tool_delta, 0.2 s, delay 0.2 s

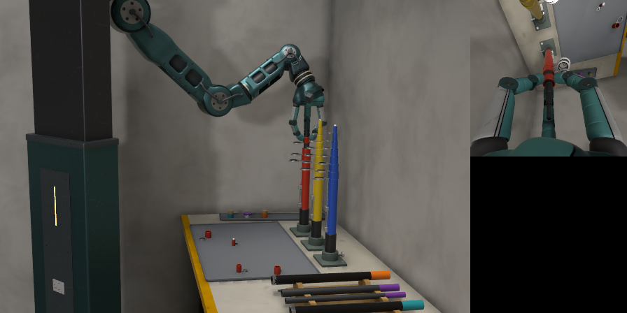R 219 244 1779, 0 100 0, -81 0 58, 19, tips 0 -17 152, 16 9 152, -15 9 152. Base. Camera 548, 0 17 99, 100 -1 0

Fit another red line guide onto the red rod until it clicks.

R500500514500500500499i500500500m500500500 B500500500
